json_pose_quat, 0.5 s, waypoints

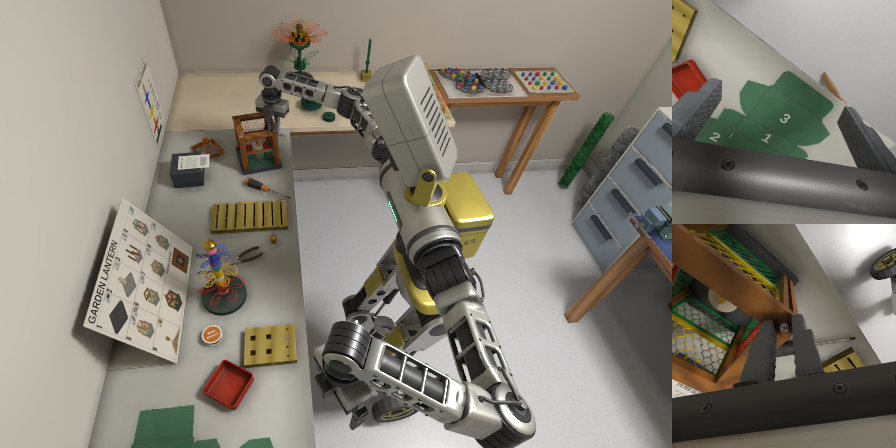R 355 -646 988, 0 0 -100, -87 49 0, 16. L 335 396 1140, 0 0 -100, -33 94 0, 110. Base. Camera 431 640 1925, -17 -63 -76, -98 20 5
{"right": {"position": [0.355, -0.646, 0.988], "rotation": [0.001, -0.503, 0.864, 0.001], "gripper": 0.016}, "left": {"position": [0.335, 0.396, 1.140], "rotation": [0.002, -0.169, 0.986, -0.002], "gripper": 0.110}, "base": [0.000, 0.000, 0.000]}

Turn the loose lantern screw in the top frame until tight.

{"right": {"position": [0.355, -0.645, 0.988], "rotation": [0.000, -0.878, 0.478, -0.001]}}
